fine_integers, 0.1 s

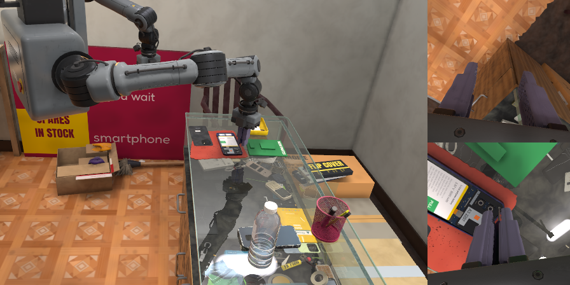R 586 -310 1020, 0 0 -100, 36 -93 0, 9. L 475 252 1061, 0 -1 -100, 100 0 0, 50. Base. Camera -258 -1244 1723, 52 69 -50, 82 -56 9
58599,-31026,101970,-30872,-5764,-6,898,47457,25239,106142,22156,22202,-67,5006,0,0,0

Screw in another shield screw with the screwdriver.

58552,-31160,101770,-31313,2422,-10,0,47420,25260,106127,22160,22205,-75,5006,-5,2,0
